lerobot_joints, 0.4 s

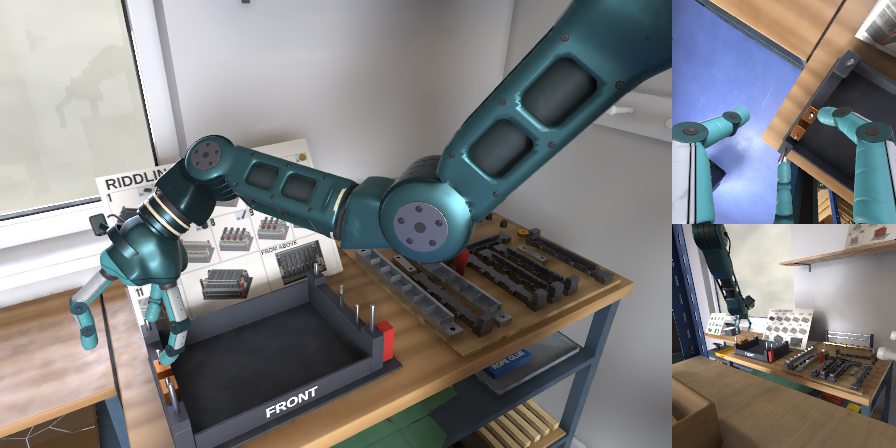R joints -55 28 71 48 -66 118, 294 500 163, -9 27 -96, 32 -90 -29, 91, tips 0 -53 152, 46 26 153, -47 27 152. Torso joints 811. Base. Camera -205 324 562, 87 -15 -46, -18 -98 -1
{"j1.pos": -55.2, "j2.pos": 27.6, "j3.pos": 70.9, "j4.pos": 47.9, "j5.pos": -66.3, "j6.pos": 118.3, "grip.pos": 61, "thumb_x.pos": 0.0, "thumb_y.pos": -53.2, "thumb_z.pos": 152.3, "index_x.pos": 45.9, "index_y.pos": 26.5, "index_z.pos": 152.6, "middle_x.pos": -47.3, "middle_y.pos": 27.3, "middle_z.pos": 152.4, "t1.pos": 811.2, "forward.pos": 0.0, "left.pos": 0.0, "turn_left.pos": 0.0}

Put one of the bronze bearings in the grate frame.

{"j1.pos": -55.2, "j2.pos": 27.7, "j3.pos": 71.6, "j4.pos": 47.7, "j5.pos": -66.9, "j6.pos": 119.0, "grip.pos": 60, "thumb_x.pos": 0.0, "thumb_y.pos": -46.7, "thumb_z.pos": 154.3, "index_x.pos": 44.0, "index_y.pos": 25.7, "index_z.pos": 154.1, "middle_x.pos": -44.7, "middle_y.pos": 25.8, "middle_z.pos": 153.9, "t1.pos": 811.2, "forward.pos": 0.0, "left.pos": 0.0, "turn_left.pos": 0.0}
